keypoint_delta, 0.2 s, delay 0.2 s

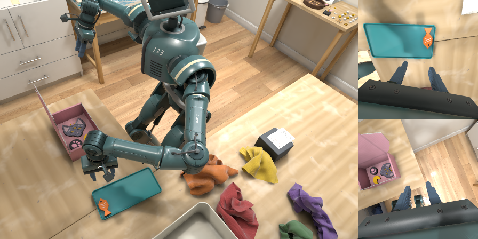R -377 730 972, -33 92 -19, -49 0 87, 39. L -187 862 436, -1 100 1, -95 0 -31, 54. Base. Camera 985, 8 76 64, 99 -10 0

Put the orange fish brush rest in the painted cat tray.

R500500500 L507533436510500480491500518 B500500500
